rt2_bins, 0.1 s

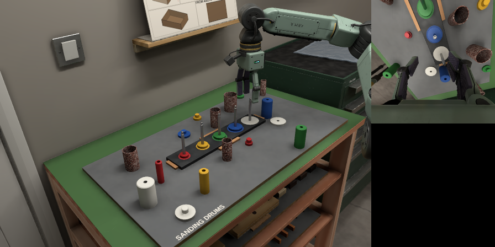R 664 -30 144, 0 1 -100, 93 -36 0, 68. Base. Camera 44 733 579, 69 -54 -48, -65 -76 -7

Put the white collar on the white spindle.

0 125 122 128 127 128 114 111 128 128 128
